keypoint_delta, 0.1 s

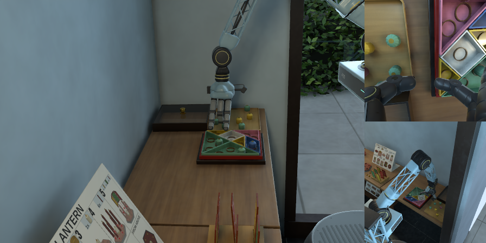R 131 683 1687, -2 100 -9, -23 -9 -97, 33, tips 0 -29 158, 30 119 162, 0 27 160, -30 123 159. Base. Camera 1551, -2 37 93, 100 6 0

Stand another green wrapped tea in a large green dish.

R489503562502500500496500502t500500500i500504497m500500500r500502499 B500500500
